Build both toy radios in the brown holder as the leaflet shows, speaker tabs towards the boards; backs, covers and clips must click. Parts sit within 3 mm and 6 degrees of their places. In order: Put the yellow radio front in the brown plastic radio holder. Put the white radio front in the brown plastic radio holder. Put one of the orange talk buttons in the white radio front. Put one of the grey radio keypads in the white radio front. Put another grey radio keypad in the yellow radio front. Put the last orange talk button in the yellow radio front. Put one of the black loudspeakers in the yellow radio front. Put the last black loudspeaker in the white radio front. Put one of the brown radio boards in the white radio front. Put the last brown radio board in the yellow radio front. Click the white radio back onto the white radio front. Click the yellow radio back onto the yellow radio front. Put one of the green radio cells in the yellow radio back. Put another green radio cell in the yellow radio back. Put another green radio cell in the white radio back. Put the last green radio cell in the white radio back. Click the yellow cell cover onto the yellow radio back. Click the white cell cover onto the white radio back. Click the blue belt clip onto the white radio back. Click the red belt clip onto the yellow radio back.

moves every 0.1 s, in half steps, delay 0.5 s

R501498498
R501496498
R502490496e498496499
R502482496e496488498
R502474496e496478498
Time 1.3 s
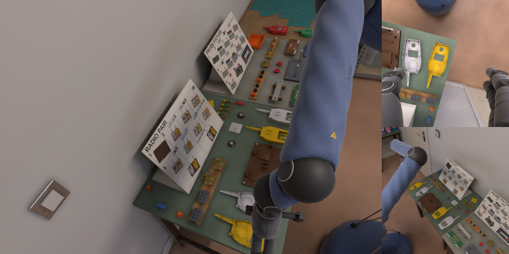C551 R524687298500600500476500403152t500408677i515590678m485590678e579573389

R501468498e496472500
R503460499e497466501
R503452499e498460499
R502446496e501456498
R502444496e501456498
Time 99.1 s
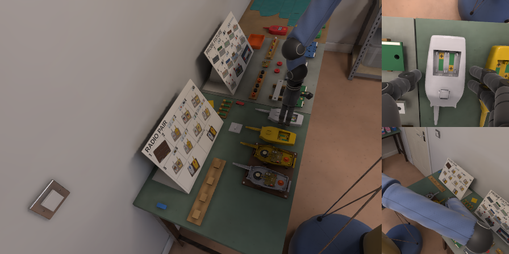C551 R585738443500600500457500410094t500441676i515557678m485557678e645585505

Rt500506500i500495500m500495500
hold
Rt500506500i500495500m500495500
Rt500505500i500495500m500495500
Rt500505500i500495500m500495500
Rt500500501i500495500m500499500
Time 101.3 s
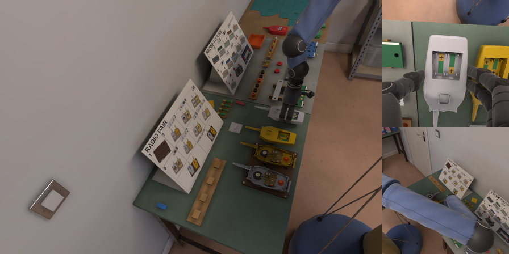C551 R582729438499600500457499410075t500451676i515547678m485550678e643582506

R446494378e360532432
R444494377e366532424
R445494379e374528417
R446494382500498500500e383526413
R452498392e399522416
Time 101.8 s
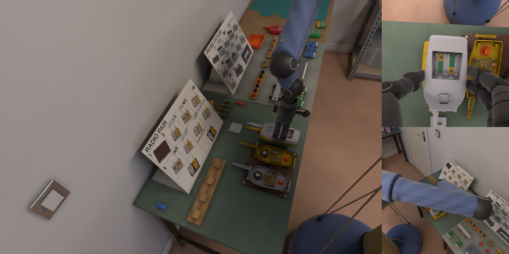C551 R566725404499600500458500409075t500451676i515547678m485550678e597592493

R462508413
R472516436
R485520463
R496518487
R501510498
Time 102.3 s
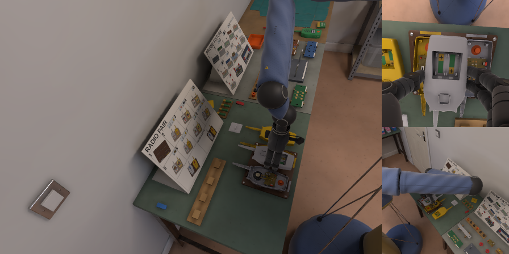C551 R552724376499600500458500409075t500451676i515547678m485550678e568599475

R501502498
hold
hold
R501504498
R503510499
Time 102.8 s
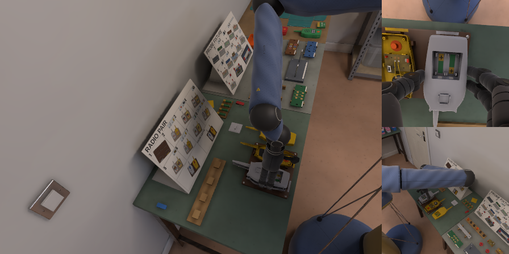C551 R546729362500600501458500409075t500451676i515547678m485550678e556604462

R503512499498500499500
R501510498
R501510498
R502510496
R502510496
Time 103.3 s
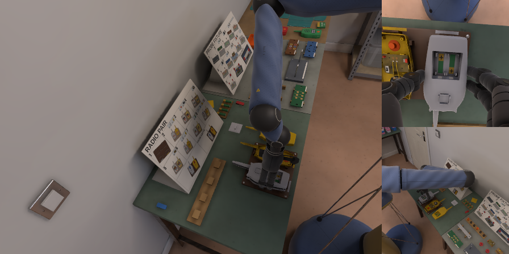C551 R546730362499600500459500409075t500451676i515547678m485550678e556606462

R501512498
R501514498
R501516498
hold
hold
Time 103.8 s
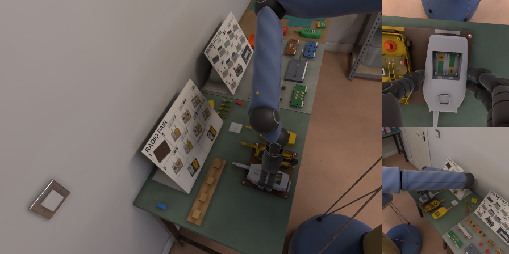C551 R546733362500600500459499409075t500451676i515547678m485550678e558607462

R503504499
R503496499e503494504
R503496499
hold
hold
hold
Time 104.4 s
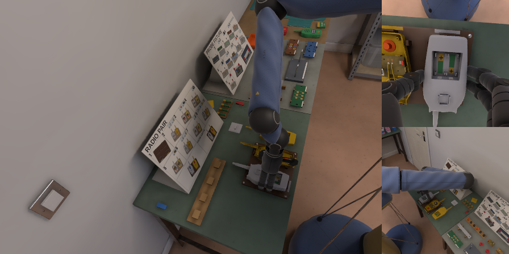C551 R546733362500600500459500409075t500451676i515546678m485550678e558608462

hold
Rt500523496i500483498m500482498
Rt500508500i500494500m500494500
Rt500499500i500501500m500501500
Rt500498500i500502500m500502500
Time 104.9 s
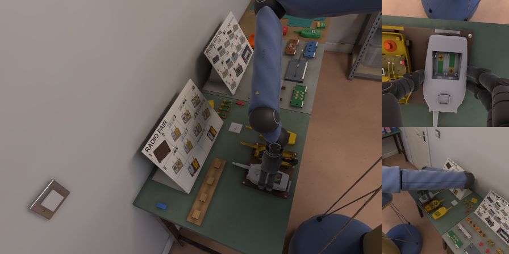C551 R546733362500600500459499409075t500451676i515546678m485550678e557607462

Rt500497500i500503500m500503500
Rt500496500i500504500m500504500
Rt500495500i500506500m500504500
Rm500501500
Rt500498500
hold
R501494498
R501476498502496501500
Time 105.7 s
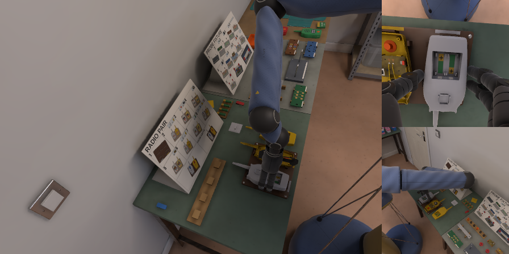C551 R546733362500600499459499409084t500446676i515551678m485554678e557607462

R504458502502492501500
R508450511500478500500
R514456525500462500500
R518466539500442500500e529460540
R524480544500428500500e536464543
R524488549500416500500e542468544
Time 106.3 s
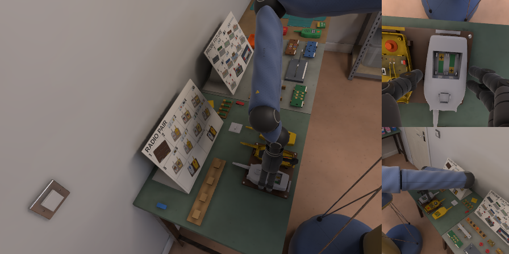C551 R546730363499600500460500408089t500443676i515555678m485555678e557604463

R525492547500412500500e547474544
R523494548500412500500e549476544
R524498546500414500500e550480542
R524498546502416501500e550482539
R525498547502414501500e551480540
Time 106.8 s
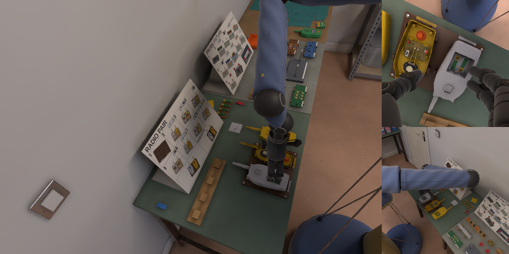C551 R550722372499600499506499400089t500443676i515555678m485555678e564595472

R524498546500416500500e555478542
R523498548500414500500e559482539
R523498548500416500500e559480539
R524498546499416502500e560478536
R524498546499414502500
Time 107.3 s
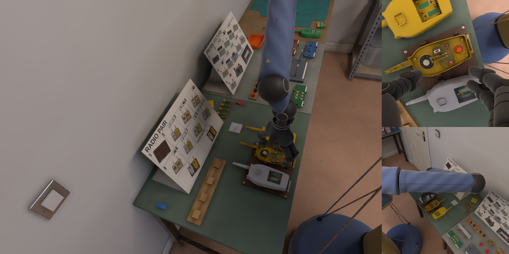C551 R555721383500600499570500428089t500443676i515555678m485555678e573591480

R524496546501416503500
R526498545502416501500
R524500544500416500500e558480528
R523504543500420500500e565492527
R520510544500424500500e577512526
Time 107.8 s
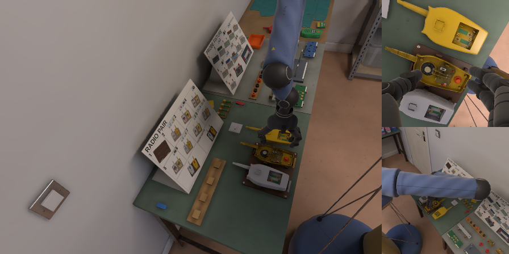C551 R561721396500600499600500498089t500443676i515555678m485555678e586585489

R521522542500430500500
R517534532499446502500
R512538520501464503500
R505532507502482501500
R500522500
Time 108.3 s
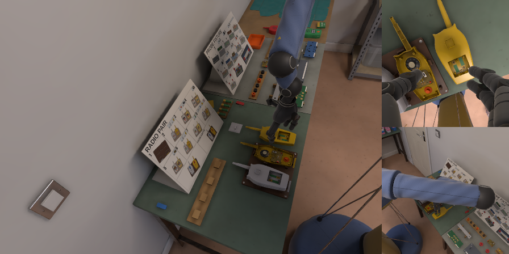C551 R567722408500600499574500567089t500443676i515555678m485555678e601581497

hold
R504500497
hold
hold
R501508498
